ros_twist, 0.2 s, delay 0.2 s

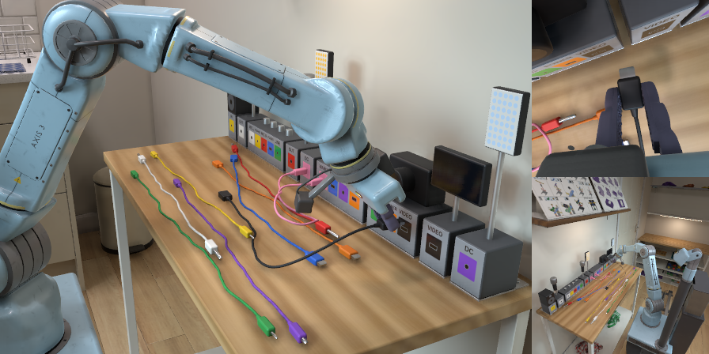R 576 -318 879, 49 -8 -87, -16 -99 0, 20. Base. Camera 90 -912 1211, 42 84 -34, 90 -44 -1

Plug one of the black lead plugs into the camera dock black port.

twist: {linear: {x: 0.042, y: 0.003, z: -0.027}, angular: {x: -0.01, y: 0.00, z: 0.04}}
gripper: {position: 0.000}
cmd_vel: {linear: {x: 0.000, y: 0.000}, angular: {z: 0.00}}
